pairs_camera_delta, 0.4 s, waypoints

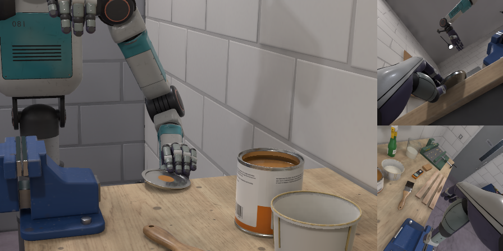R -159 -151 812, -2 97 25, 30 24 -92, 93, tips 15 -10 122, 21 103 119, 4 105 123, -13 105 119, -28 101 98. L -32 99 1123, 10 31 -94, -2 95 31, 0, tips 16 -43 120, 21 -58 122, 4 -55 123, -12 -53 120, -28 -55 107. Camera 379, 2 -97 -24

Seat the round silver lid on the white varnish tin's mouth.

R: position x=+0 y=+0 z=+0 | L: position x=+11 y=-40 z=-20 rotation rx=+0.8 ry=-0.7 rz=+0.0 thumb thumb_x=+1 thumb_y=-13 thumb_z=-6 index index_x=-1 index_y=+6 index_z=-2 middle middle_x=+0 middle_y=+11 middle_z=-5 ring ring_x=+0 ring_y=+1 ring_z=+0 little little_x=+0 little_y=+2 little_z=+0
